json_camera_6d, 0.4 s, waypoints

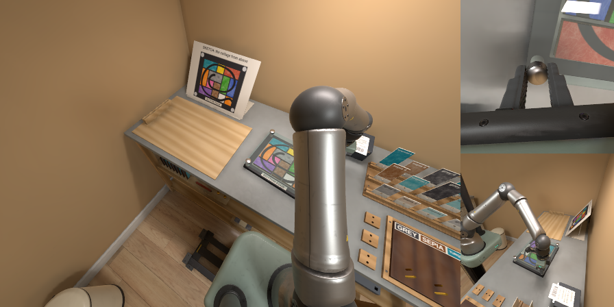R 428 20 757, 0 57 82, -92 -32 22, 23. Base. Camera 691, 0 -57 -82
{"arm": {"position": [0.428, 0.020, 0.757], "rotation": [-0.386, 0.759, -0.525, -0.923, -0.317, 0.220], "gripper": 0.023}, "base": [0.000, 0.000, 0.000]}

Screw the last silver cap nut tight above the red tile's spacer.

{"arm": {"position": [0.427, 0.020, 0.758], "rotation": [0.270, 0.791, -0.549, -0.963, 0.221, -0.155], "gripper": 0.038}, "base": [0.000, 0.001, 0.000]}
